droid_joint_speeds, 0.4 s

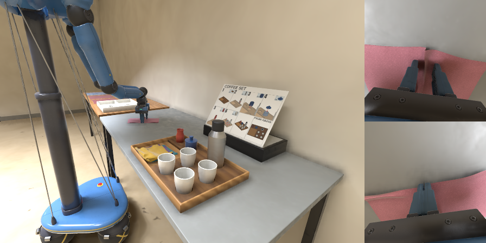R joints -34 15 67 0 -82 -27, 442 26 814, 0 0 -100, -87 49 0, 2. L joints -14 12 71 0 -83 -106, 493 115 817, 1 0 -100, 87 -49 1, 31. Torso joints 798. Base. Camera -15 -1266 1233, 52 80 -30, 84 -54 2

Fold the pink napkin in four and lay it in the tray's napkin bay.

[0.00, 0.00, 0.00, 0.00, 0.00, 0.00, 0.99, 0.00, 0.01, -0.06, 0.00, 0.05, 0.00, 0.67, 0.000, 0.000, 0.000, 0.000]
